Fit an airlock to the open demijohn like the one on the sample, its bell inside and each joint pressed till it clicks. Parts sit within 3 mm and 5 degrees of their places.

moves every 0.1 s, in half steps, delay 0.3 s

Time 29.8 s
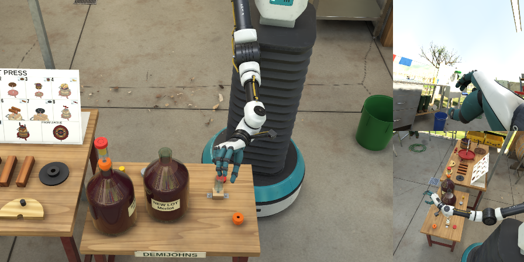C547 R528779466482541411449418472052t515514624i524581625m506580625r490540567l479539560e553757594

R508506511503464518500
R507506512506464518500
R509506513507464517500
R512504513512462516500
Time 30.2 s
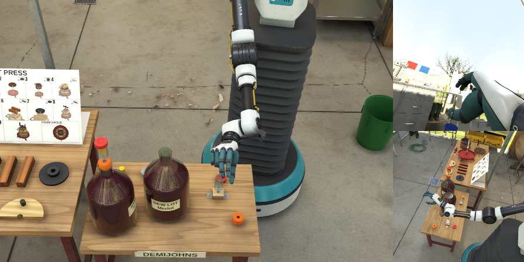C547 R529781467497538408467412465052t515514624i524581625m506580625r490540567l479539560e550758594

R516506515515462517500
R516506515517462517500
R517506517520462517500
R519504519523464518500
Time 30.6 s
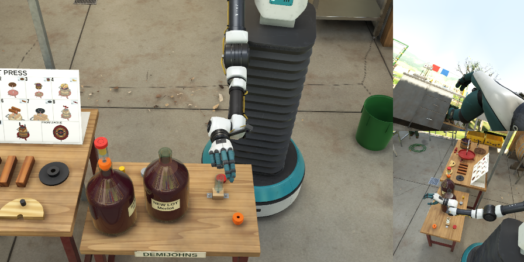C547 R532784470516546413490413452052t515514624i524581625m506580625r490540567l479539560e544760595

R521506519526466515500
R521504519529466516500
R521502519533468518500
R523500518537472520500
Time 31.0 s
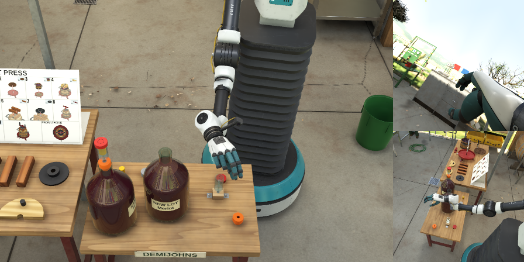C547 R536787474530562428515422439052t515514624i524581625m506580625r490540567l479539560e535760596

R524500519539476523500
R525500521541478525500
R528500521544484530500
R528500521548490534500
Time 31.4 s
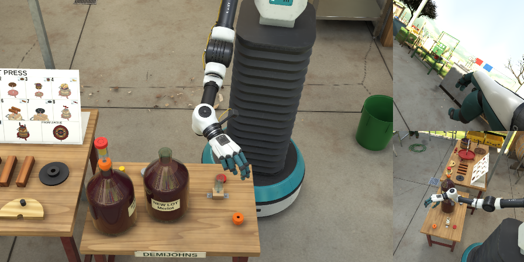C547 R540790479533582454539444427052t515514624i524581625m506580625r490540567l479539560e527755593

R525500521543494535500
R521500519535498534500
R515500514523500525500
R508496507509500513500
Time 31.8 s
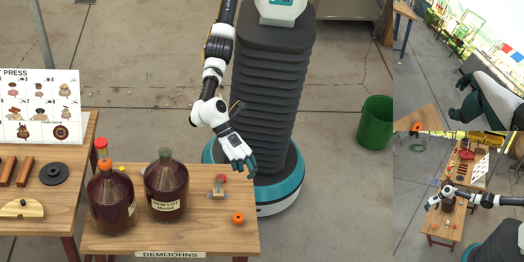C547 R544792484515598486555480419052t515514624i524581625m506580625r490540567l479539560e526747588

hold
R501496502500500500500
hold
R504496502
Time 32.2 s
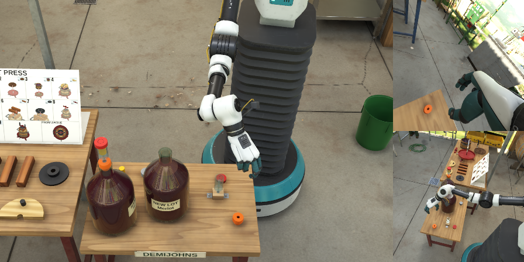C547 R546793487500600500557500418052t515514624i524581625m506580625r490540567l479539560e529742583

R504500502
R502508503e499510498
R502520503e499526498
R502536503e499542498
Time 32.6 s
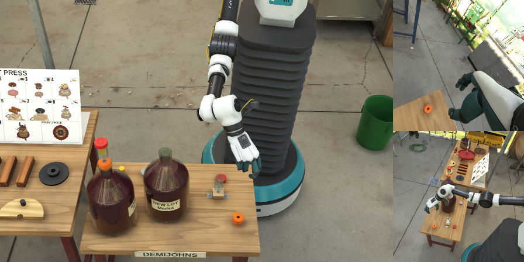C547 R546793486500600500557500418052t515514624i524581625m506580625r490540567l479539560e529742583

R501544502e498546497
R501544502e498546497
R503538500500500500500e498544497
R504536502e500548497
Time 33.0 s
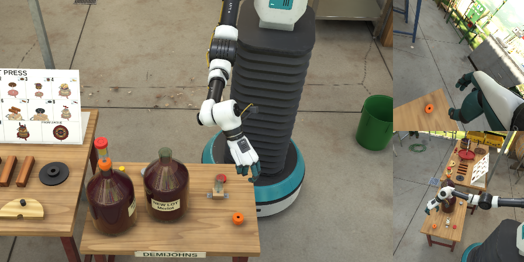C547 R546799487500600500557500418052t515514624i524581625m506580625r490540567l479539560e529747583

R502532503e499550498
R502536503e499550498
R501534502e498548497
R501534502e498550497
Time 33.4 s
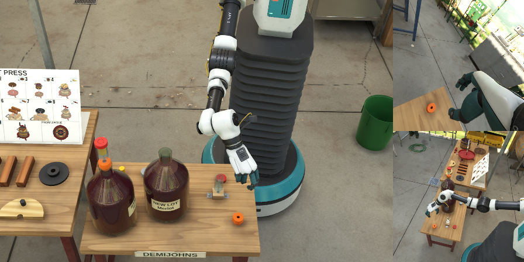C547 R546809487500600500557500418052t515514624i524581625m506580625r490540567l479539560e529758583

R501534502e498550497
R502534503e499550496
R502534503e499548496
R501534502e499548496
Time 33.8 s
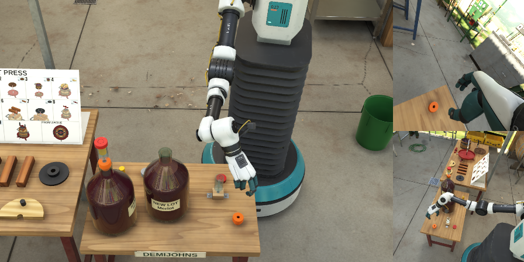C547 R546818487500600500557500418052t515514624i524581625m506580625r490540567l479539560e529769583

R501534502501500502500e499550496
R501536502e499554496
R503534500500500500500e499556496
R504536502e498558497
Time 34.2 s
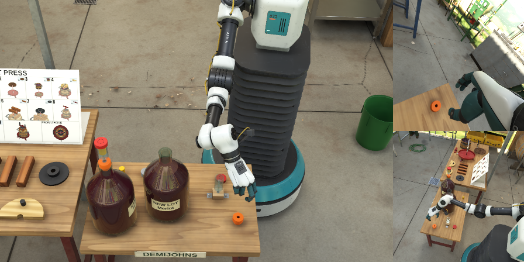C547 R546826487500600500557500418052t515514624i524581625m506580625r490540567l479539560e529780583

R502534503e498558497
R501526502e496554495
R501516502e498548494
R503502500e499526496
